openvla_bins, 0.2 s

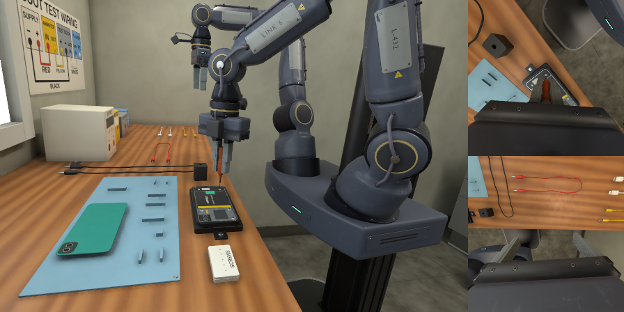R -124 -250 909, -7 96 27, -32 -28 90, 110. L -30 26 599, -8 96 27, 85 20 -48, 14. Camera 1085, 7 -96 -27

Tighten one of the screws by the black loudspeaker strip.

128 128 128 128 128 128 255 128 128 128 121 215 153 1
